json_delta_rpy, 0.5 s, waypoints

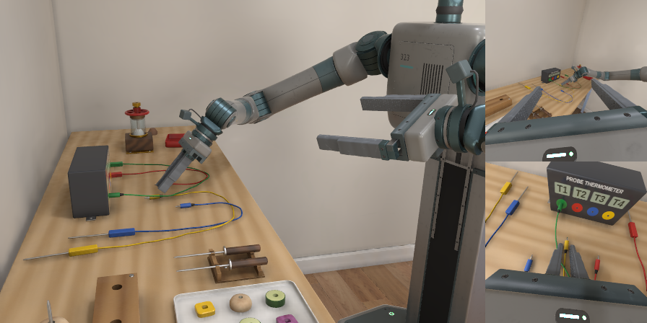R 756 -285 37, 67 -7 -74, -10 -99 0, 18. L 585 281 322, 30 -95 -12, -89 -33 33, 128. Base. Camera 1095 909 509, -42 -85 -31, -90 44 0

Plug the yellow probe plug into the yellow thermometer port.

{"right": {"position": {"x": 16.4, "y": -2.7, "z": -17.9}, "rotation": {"roll": -0.2, "pitch": 0.0, "yaw": 0.1}}, "left": {"position": {"x": 0.2, "y": -0.1, "z": 0.0}}, "base": {"forward": 0.1, "left": 0.0, "turn_left": 0.0}}
